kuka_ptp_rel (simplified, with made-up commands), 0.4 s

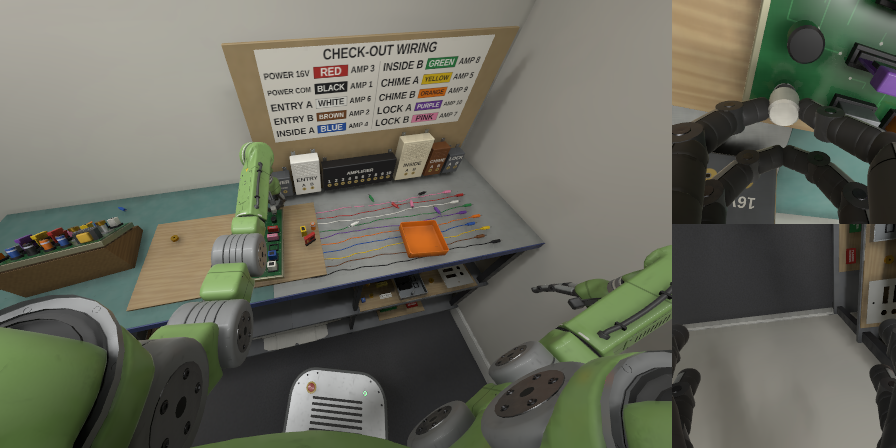R joints 56 -16 91 40 65 -154 -2, 319 -543 126, 0 0 -100, 98 20 0, 126, tips 18 -74 147, 18 74 147, -18 74 147, -18 -74 147. L joints 9 34 30 40 35 -117 -32, 680 306 69, 15 9 -98, -48 88 1, 15, tips 19 15 145, 18 -16 145, -18 -5 142, -18 5 142. Torso joints 727. Base. Camera 109 5 707, 61 5 -79, 9 -100 0

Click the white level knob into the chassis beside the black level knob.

R: PTP_REL {A1 -0.32, A2 0.36, A3 -0.23, A4 -0.21, A5 -0.20, A6 0.08, A7 0.20}
L: PTP_REL {A1 -0.01, A2 0.95, A3 -2.76, A4 -0.90, A5 -2.01, A6 3.76, A7 -1.84}
L: GRIP(0.6)
